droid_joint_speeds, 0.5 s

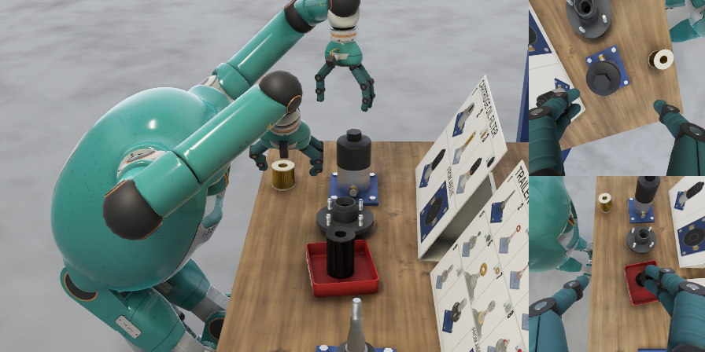R joints 143 100 -73 113 146 -89 46, 374 -196 258, -10 54 -83, 98 18 0, 79, tips 0 -49 146, 12 47 147, -12 47 147. L joints -21 137 92 102 -54 106 -134, 409 208 235, 1 0 -100, -96 27 -1, 103, tips 0 61 146, 12 -59 147, -12 -60 147. Torso joints 307. Base. Camera 684 -1380 870, -26 85 -46, 96 27 -5

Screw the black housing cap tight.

done
